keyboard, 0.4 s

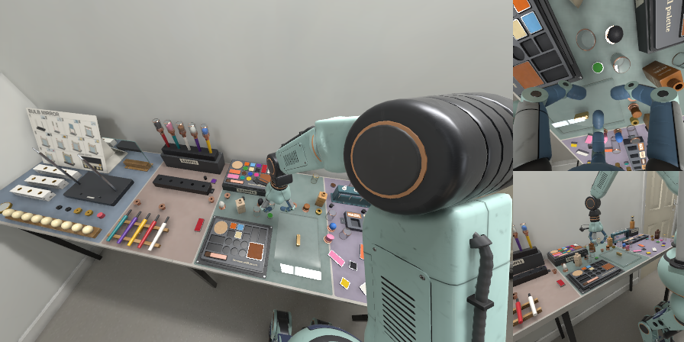R 78 612 348, 1 100 0, 86 -1 51, 39, tips 0 -28 133, 24 14 132, -24 14 133. Base. Camera 713, 0 75 66, 100 0 0

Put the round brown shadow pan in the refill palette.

> d80 w46 q7
